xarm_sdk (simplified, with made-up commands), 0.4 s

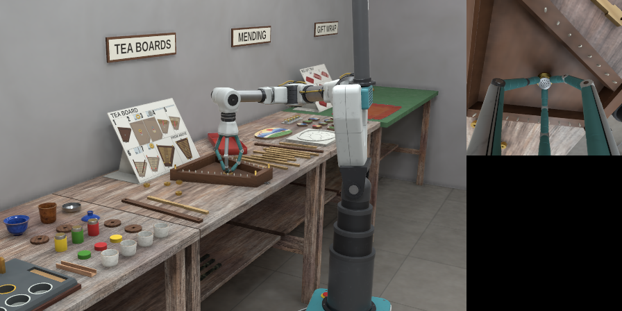R 537 -160 30, 0 0 -100, -95 30 0, 22, tips 0 -17 197, 16 10 198, -15 10 198. Base. Camera -212 1920 687, 32 -91 -26, -94 -33 1
arm.set_servo_cartesian([536.8, -159.5, 30.1, -179.8, 0.2, -107.6])
arm.set_gripper_position(109)
arm.move_thumb(0.0, -16.7, 197.0)
arm.move_index(15.6, 10.3, 198.3)
arm.move_middle(-14.6, 9.6, 198.0)
base.move(0.0, 0.0, 0.0)

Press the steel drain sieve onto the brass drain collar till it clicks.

arm.set_servo_cartesian([536.2, -159.8, 20.4, -179.9, 0.2, -107.6])
arm.set_gripper_position(200)
arm.move_thumb(0.0, 15.8, 183.1)
arm.move_index(-28.2, -16.3, 173.3)
arm.move_middle(28.4, -16.5, 173.0)
base.move(0.0, -0.1, 0.0)
